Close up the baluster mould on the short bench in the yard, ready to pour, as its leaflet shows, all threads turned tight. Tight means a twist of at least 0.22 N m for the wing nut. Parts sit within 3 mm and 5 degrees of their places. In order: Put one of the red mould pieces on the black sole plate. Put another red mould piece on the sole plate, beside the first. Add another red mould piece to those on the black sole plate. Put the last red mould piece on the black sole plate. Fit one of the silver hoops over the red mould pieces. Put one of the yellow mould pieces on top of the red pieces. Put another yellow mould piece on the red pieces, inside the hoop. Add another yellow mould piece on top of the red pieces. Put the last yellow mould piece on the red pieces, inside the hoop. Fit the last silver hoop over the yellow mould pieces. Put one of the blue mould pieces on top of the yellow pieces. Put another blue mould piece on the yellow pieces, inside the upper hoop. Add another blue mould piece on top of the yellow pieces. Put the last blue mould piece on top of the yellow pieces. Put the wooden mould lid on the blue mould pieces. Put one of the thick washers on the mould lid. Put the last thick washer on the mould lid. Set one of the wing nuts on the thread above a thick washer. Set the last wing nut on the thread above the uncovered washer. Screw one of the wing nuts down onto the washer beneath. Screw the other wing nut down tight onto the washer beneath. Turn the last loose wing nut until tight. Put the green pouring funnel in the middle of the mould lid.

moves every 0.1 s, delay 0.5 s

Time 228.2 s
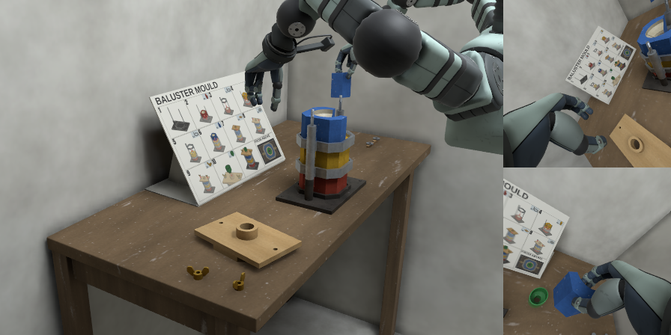C521 R567579650479597485441500581020t513523604i520556605m506556605r492536549e655519647 L506570523500600500562500421040t513487605i520434606m506434606r492466555e546527442

R493472447500468500500t503526490i498486495m499487495
R493477444499469500500t503525490m500488495
R494495448499472500500t503524491i499486495
R495515455499476500500t503523491i498487495
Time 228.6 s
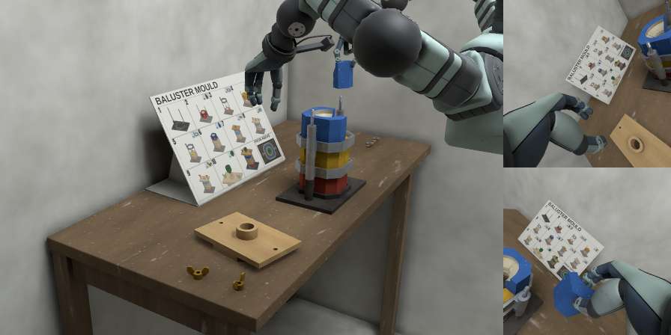C521 R565567630488597477411500545020t512523604i520556605m506556605r492536548e659518647 L506570523500600500562500421040t513487605i520434606m506434606r492466555e546527443

R498529472499483500500r499501500
R499534489499490500500i498487496
R501529498499495500500t503526490i499486496
R502519500t503527489i499485495m499487495
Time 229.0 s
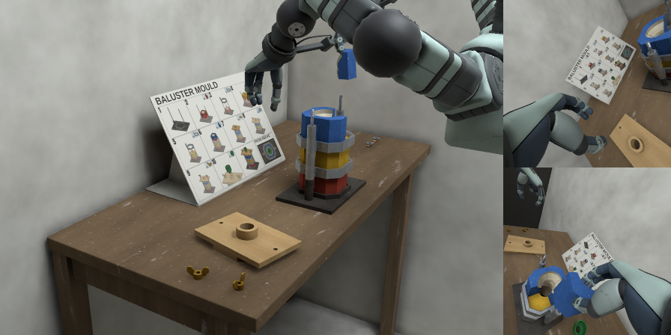C521 R562556608500597474400500500020t512523604i520556605m506556605r492536547e654512643 L506570523500600500562500422040t513487605i520434606m506434606r492466555e546527443

R502510500
R501505499t503526490
R500502500t503525490i498486495
R500502500
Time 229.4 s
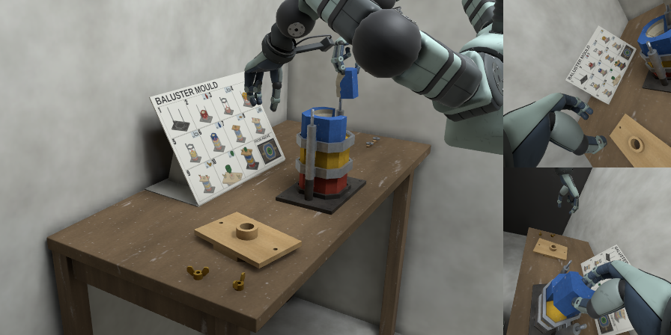C521 R561568598506596474403500477020t513523604i519556605m506556605r491536547e646513644 L506570523500600500562500421040t513487605i520434606m506434606r492466555e546527443

R501501500
hold
hold
R501502499501500502500
